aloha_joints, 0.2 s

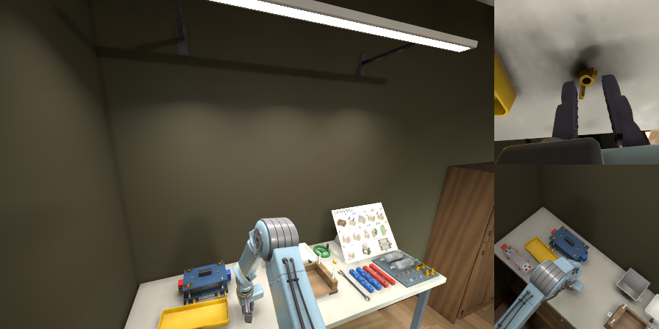R joints 5 48 9 105 -23 33 0, 566 10 27, -1 0 -100, 9 -100 0, 24. Torso joints 582. Base. Camera 30 158 773, 94 -27 -21, -28 -96 0
[0.090, 0.834, 0.156, 1.837, -0.398, 0.577, 0.006, 0.33, 0.582, 0.000, 0.000, 0.000]

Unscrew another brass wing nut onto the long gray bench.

[0.071, 0.803, 0.151, 1.786, -0.380, 0.663, 0.027, 0.33, 0.582, 0.000, 0.000, 0.000]
